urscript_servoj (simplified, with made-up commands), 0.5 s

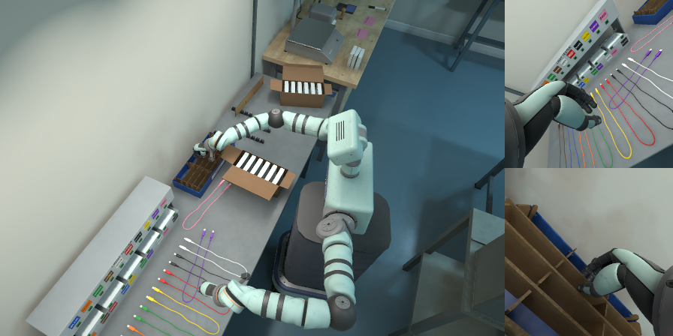R joints 81 37 -69 63 64 -72 85, 707 -156 64, 10 -1 -99, 98 -20 10, 6, tips 12 29 105, 20 48 105, 6 48 106. L joints 65 118 -63 102 132 -54 5, 446 501 223, 0 0 -100, -98 17 0, 13, tips 13 -27 105, 20 -53 105, 6 -53 106. Torso joints 237. Base. Camera 290 754 1348, 9 -57 -81, -98 -20 3
right: servoj([1.4078, 0.6374, -1.2014, 1.0969, 1.1107, -1.2566, 1.4874])
right: rq_move(235)
right: set_thumb([0.012, 0.029, 0.105])
right: set_index([0.020, 0.048, 0.105])
right: set_middle([0.006, 0.048, 0.106])
left: servoj([1.1335, 2.0536, -1.0929, 1.7770, 2.3042, -0.9465, 0.0808])
left: rq_move(213)
left: set_thumb([0.013, -0.027, 0.105])
left: set_index([0.020, -0.053, 0.105])
left: set_middle([0.006, -0.053, 0.106])
set_torso([0.237])
set_base([0.000, 0.000, 0.0000])

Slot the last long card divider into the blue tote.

right: servoj([1.4147, 0.6456, -1.1955, 1.1063, 1.1223, -1.2700, 1.4859])
right: rq_move(216)
right: set_thumb([0.012, 0.027, 0.105])
right: set_index([0.020, 0.052, 0.105])
right: set_middle([0.006, 0.052, 0.106])
left: rq_move(212)
left: set_thumb([0.013, -0.026, 0.105])
set_base([0.000, 0.000, 0.0003])
